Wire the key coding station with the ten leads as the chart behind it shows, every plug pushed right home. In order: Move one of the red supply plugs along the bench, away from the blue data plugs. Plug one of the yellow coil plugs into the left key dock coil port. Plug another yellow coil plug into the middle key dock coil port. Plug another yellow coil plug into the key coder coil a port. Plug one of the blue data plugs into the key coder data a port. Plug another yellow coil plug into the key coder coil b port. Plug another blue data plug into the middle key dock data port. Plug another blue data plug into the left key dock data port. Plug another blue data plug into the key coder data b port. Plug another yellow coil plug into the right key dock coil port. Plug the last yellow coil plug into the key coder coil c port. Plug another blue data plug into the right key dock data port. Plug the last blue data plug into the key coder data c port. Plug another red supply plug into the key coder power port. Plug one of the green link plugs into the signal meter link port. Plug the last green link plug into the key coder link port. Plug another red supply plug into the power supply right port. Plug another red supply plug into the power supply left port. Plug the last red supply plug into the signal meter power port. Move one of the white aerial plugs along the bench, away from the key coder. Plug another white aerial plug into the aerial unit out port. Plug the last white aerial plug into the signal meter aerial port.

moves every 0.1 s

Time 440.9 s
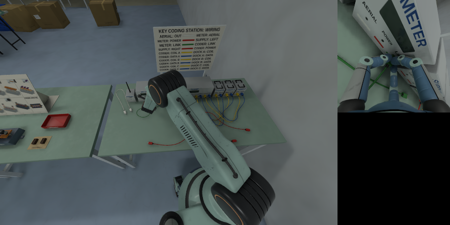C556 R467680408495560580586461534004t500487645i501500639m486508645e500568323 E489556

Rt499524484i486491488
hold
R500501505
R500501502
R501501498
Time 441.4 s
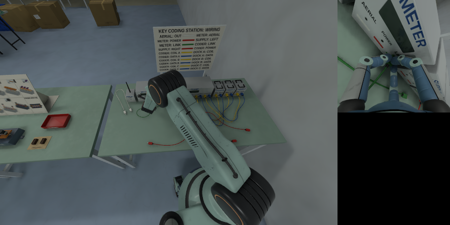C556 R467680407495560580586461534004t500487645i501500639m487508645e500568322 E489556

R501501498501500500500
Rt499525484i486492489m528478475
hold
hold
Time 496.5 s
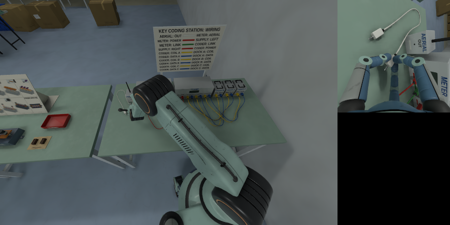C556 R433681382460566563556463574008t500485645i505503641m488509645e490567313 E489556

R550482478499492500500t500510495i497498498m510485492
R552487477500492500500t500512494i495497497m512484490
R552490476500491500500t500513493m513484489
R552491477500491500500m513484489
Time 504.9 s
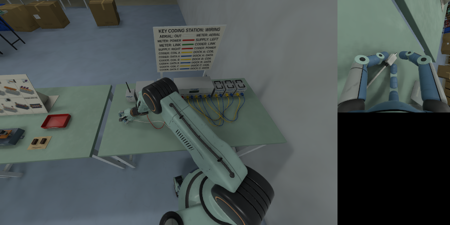C556 R414687367427567517487463592029t500478646i520511646m480511647e494575320 E489556

hold
R500502500t500509501i491495500m509495500
R500503500t500504499i493496497m507496497
Rt500511495i485491492m515491492
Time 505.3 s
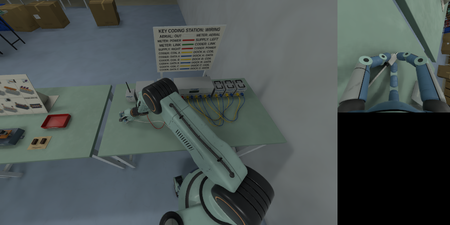C556 R414688367427567517487463592016t500484646i513507645m486509646e494575320 E489556

R500502500t500514492i481489488m520488487
Rt500512495i488493494m514490493
Rt500508497i497499500m508490496
Ri499499500m509489494
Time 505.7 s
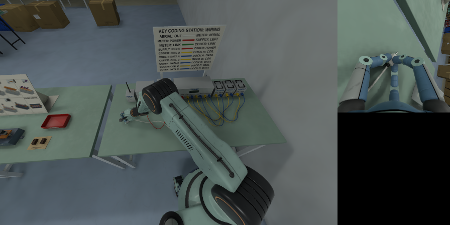C556 R414688367427567517487463592007t500486645i504503641m488510646e494575320 E489556

hold
R500498500m510488493
R503487501501502500500
R506473504501505500500
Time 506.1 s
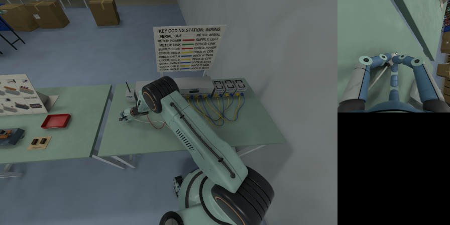C556 R415684367428567519490462592007t500485645i505502641m488509646e495573320 E489556

R508465509500513501500
R507465514500521502500t500509496i498499499m510487493
R506472515500524501500
R504481513501522501500t500510495i496498498m511485491
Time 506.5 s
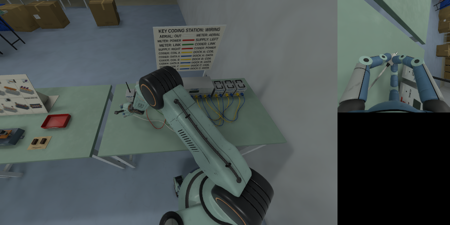C556 R418672373434565537514462592007t500485645i504502640m488509646e496560315 E489556

R502489512501520501500t500512494i494497497m513484490
R502493512501519501500t500513493i494497496m514484489
R501494512501520501500i496497497
R501496512501520501500
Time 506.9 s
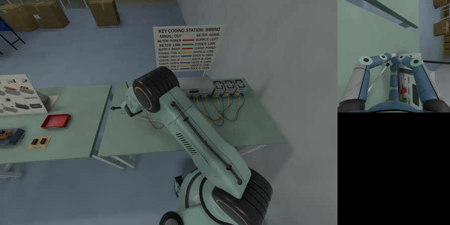C556 R420668379448564557544462582006t500485645i502501639m487508646e492558311 E489556

R501499512502521501500
R502502513502522501500
R502505515502524501500i497498498m514483488
R502508518502527501500
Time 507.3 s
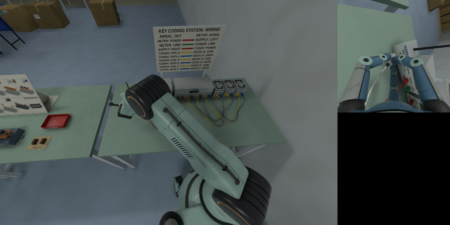C556 R421669386470562573569461561006t500485645i502501639m487508646e487563308 E489556

R503516523502529500500
R503522526502529500500
R502523522502520500500t499514493i498498499m514483488
R501520516501509500500
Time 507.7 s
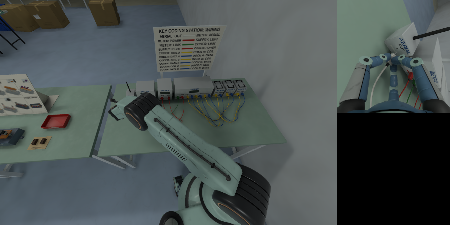C556 R423678396496561579585461534006t500485645i502501639m487507646e480581308 E489556

R501512509501503500500
Rt499512494i502500501m512484490
Rt499509495i505502502m509487492
Rt499510495i505502503
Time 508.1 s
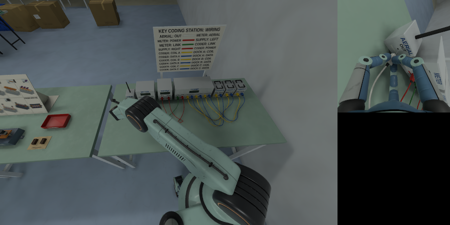C556 R423680397497560580586460533008t500485645i505502641m487507646e479586309 E489556

Ri499500500m511488492
Rt500506497i501502501m507493495
R499500503498500499500
R498500506495500499500
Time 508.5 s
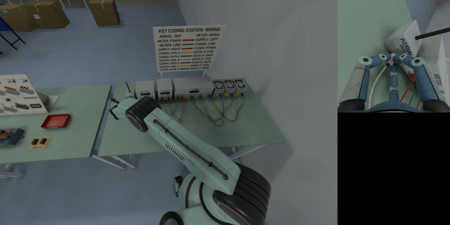C556 R423680398498562579585460534009t500485645i506504642m487508645e479586309 E489556

R498500506
R499500505
R500501503499500500500
R501502502
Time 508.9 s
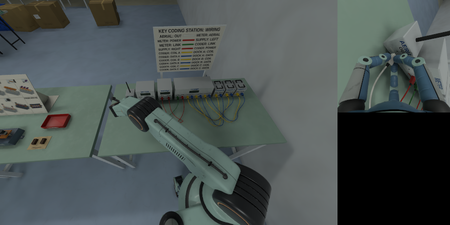C556 R423680400498564577585461535009t500484645i506504642m487509645e480588310 E489556

R500501503
R500500504
R500500503
hold
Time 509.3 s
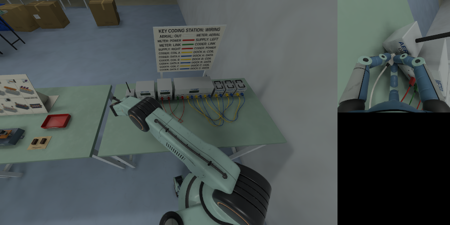C556 R423680401498564577585461535009t500484645i506504642m487508645e480589310 E489556

Rm506491496
hold
Rt500507497
R500499502501500500500t500510495i495497497m510488493
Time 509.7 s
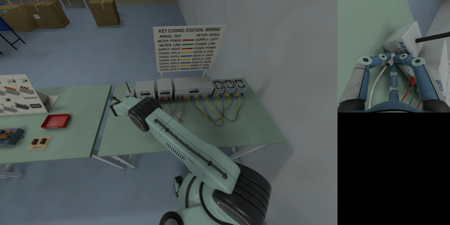C556 R423680401498564577585461535009t500485645i506504642m487508645e480589310 E489556

R499499503t500511494i494496496m511488492
R499500504502500500500t500512495m512487492
R500501505t500513494i495497497m514486490
R500501506502500500500t499515493i493496496m517484488
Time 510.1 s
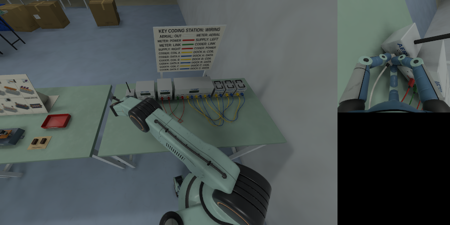C556 R423680402498563578585461534006t500485645i502501639m487508645e480590311 E489556

R500501506t499518490i491495493m520482485
R500500506501500500500t499520488i489493491m523481482
R500500507t499523487i486492489m526480479
R500500508t499524486i485491488m528479477
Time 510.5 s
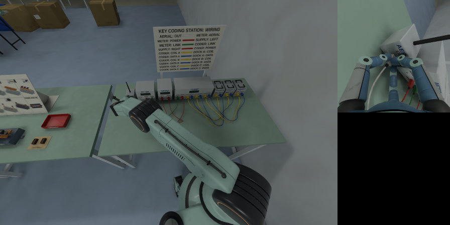C556 R422680404498562579585460534004t500486645i500500638m486507645e480591311 E489556

R500501509t499524485i486492488
R501501509t499524485
Rt499524485i487492489
hold
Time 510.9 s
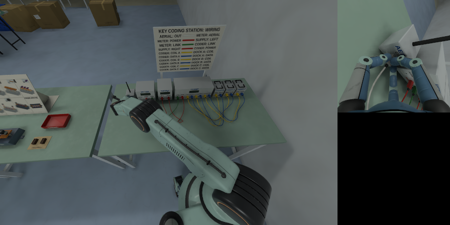C556 R422680405498562579585460534004t500486645i499500638m486507645e480592311 E489556

R500501506
hold
Rt499524485i488492490m529480476
R501501502
R501501499
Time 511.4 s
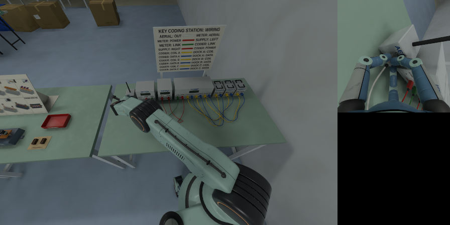C556 R423680405498562579585460534004t500486645i500500638m486507645e480592311 E489556

R501501498
Rt499524485i488492490m528480477
Rt499518490i494496496m522483484
Rt499520488i492495493m524481481
R500500500t499520489i491494493m524483482
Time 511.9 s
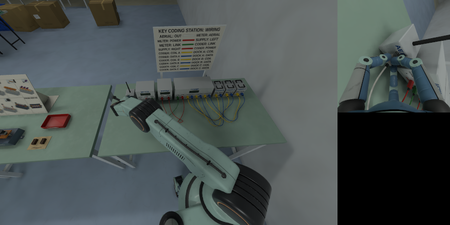C556 R423680404498561579585460534004t500486645i500500639m487507645e480591311 E489556

Rt500510495i496497497m511491493
R500500499t500499500i500500501m499500500
Rt500497500i502501500m498501500
R500500499t500496500i504502501m496502500
Rt500494500i512507504m495502500
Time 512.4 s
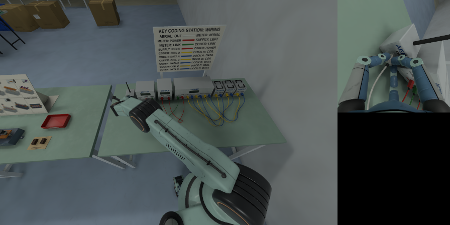C556 R423680404498561579585460534009t500482645i502501639m484509646e480591311 E489556

Rt500494501i514508506
Rt500497501i513507505
Ri509505504
R500499499i507504503
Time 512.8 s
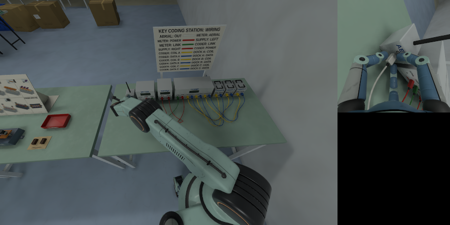C556 R423680403498561579585460534025t500477646i514508644m480511646e480591311 E489556

R500498497i507504503
R502493494i508505503
R504487490
R514482482499506500500i503502501
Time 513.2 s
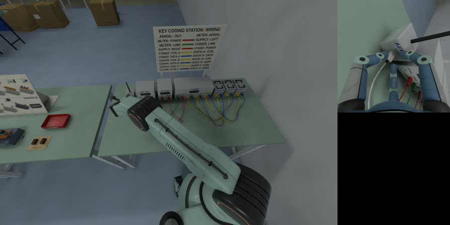C556 R424677401497561579585460534031t500477646i521512647m480511646e480586310 E489556

R528479473499513500500i499499499
R538481470499518500500i498499499
R543486471499520500500
R546491472499522500500
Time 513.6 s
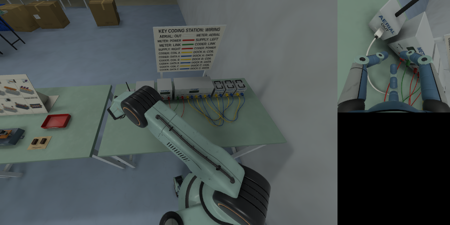C556 R439669389515562577591461514030t500477646i521512646m480511646e481570306 E489556

R548494473499523500500
R549496474499524500500
R549497474499525500500
R549498474498526500500
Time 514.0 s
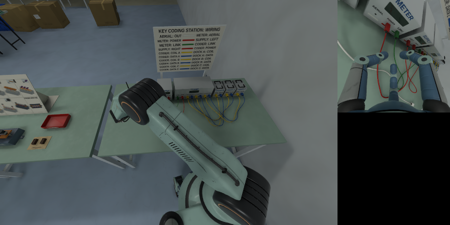C556 R460667377539563567591462483030t500477646i520512646m480511646e484562304 E489556

R549499475498528500500
R549499475498528500500
R549500475499528500500
R550501474499528500500
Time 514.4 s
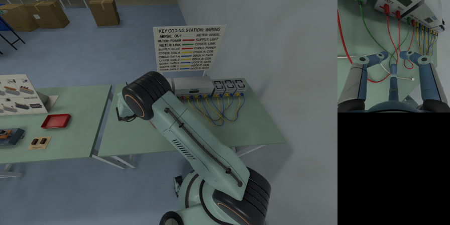C556 R482666365561564546578462449030t500477646i520512646m480511646e488557305 E489556

R550501475499528500500
R550501475499528501500
R550501475499527501500
R551502474499526500500
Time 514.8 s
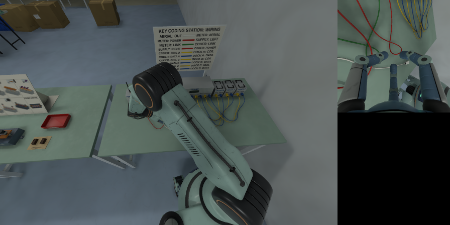C556 R504666353573565519553463423030t500477646i520512646m480511646e495553310 E489556

R551503474499525500500
R550504475499524501500
R550506475499523501500
R549512475499522501500
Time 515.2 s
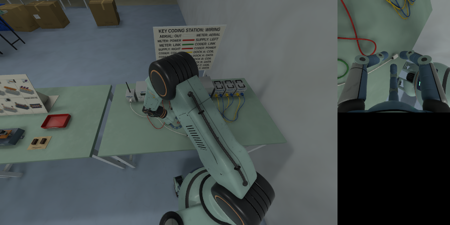C556 R526668341575566492523463410030t500477646i520512646m480511646e505549315 E489556

R547518476500522501500
R535521483500516500500
R519521490500507500500
R508515495
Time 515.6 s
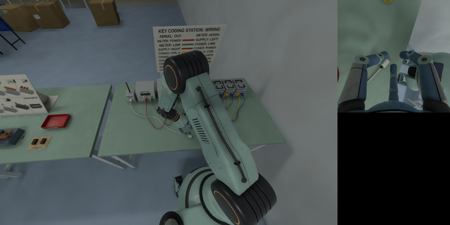C556 R540676332570567476503463407030t500477646i520512646m480511646e513553322 E489556

hold
R500501500
hold
hold
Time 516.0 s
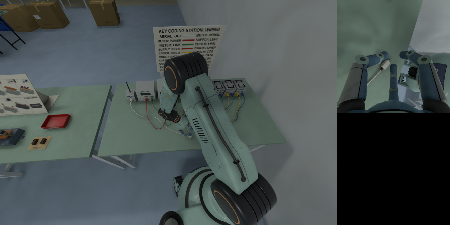C556 R541678332570567476503463407030t500477646i520512646m480511646e513554323 E489556

R497492501
R493481502
R489487499501500500500
R487504494502499499500
